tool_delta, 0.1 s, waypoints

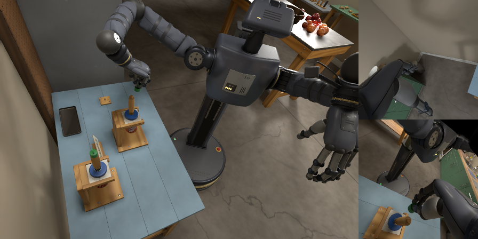R -63 561 631, 0 100 0, 95 1 31, 0, tips 15 40 124, 23 53 125, 6 53 125, -10 43 56, -22 42 51. L 397 375 250, 0 100 0, 16 0 99, 96, tips 15 12 123, 21 -106 124, 4 -106 125, -13 -107 122, -28 -104 102. Base. Camera 915, 14 76 63, 98 -19 0

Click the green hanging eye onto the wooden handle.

R482474494500500492500t502511495i498492497m499494497r500500500l500500500 L500500499500500500500 B500500501
